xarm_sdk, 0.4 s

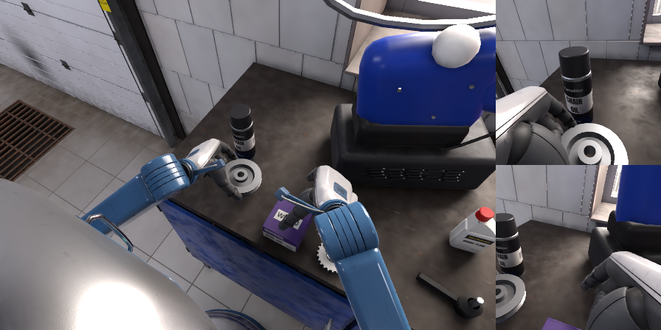R 516 -80 988, 1 47 -89, 100 0 1, 93, tips 21 -11 176, 22 144 177, 9 62 106, -14 57 94, -30 55 85. L 527 125 941, 29 -37 -88, -80 -60 -1, 77, tips 20 2 177, 21 -129 178, 9 -64 89, -15 -60 80, -31 -59 73. Camera 156 -217 1673, 46 36 -81, 52 -85 -9
right.set_servo_cartesian([515.5, -80.1, 988.4, 179.6, -27.7, 89.9])
right.set_gripper_position(577)
right.move_thumb(21.4, -11.1, 176.2)
right.move_index(21.5, 143.6, 177.5)
right.move_middle(9.1, 61.8, 106.1)
right.move_ring(-14.2, 57.1, 93.9)
right.move_little(-30.4, 55.0, 85.3)
left.set_servo_cartesian([527.3, 125.0, 941.3, -179.7, -28.1, -53.4])
left.set_gripper_position(479)
left.move_thumb(19.8, 1.5, 177.2)
left.move_index(20.7, -129.5, 178.3)
left.move_middle(9.2, -63.7, 89.4)
left.move_ring(-14.5, -59.8, 80.1)
left.move_little(-31.0, -59.1, 72.8)

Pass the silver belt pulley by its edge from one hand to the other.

right.set_servo_cartesian([515.4, -80.4, 988.4, 179.6, -27.7, 89.9])
right.set_gripper_position(578)
right.move_index(21.5, 143.7, 177.4)
right.move_middle(9.1, 61.8, 106.0)
right.move_ring(-14.3, 57.1, 93.7)
right.move_little(-29.5, 55.1, 85.4)
left.set_servo_cartesian([522.9, 84.6, 970.4, -179.6, -28.4, -70.7])
left.set_gripper_position(384)
left.move_thumb(23.5, -39.7, 176.3)
left.move_index(24.0, -87.6, 175.3)
left.move_middle(9.2, -63.2, 89.7)
left.move_ring(-14.9, -60.3, 79.7)
left.move_little(-30.2, -58.8, 73.3)
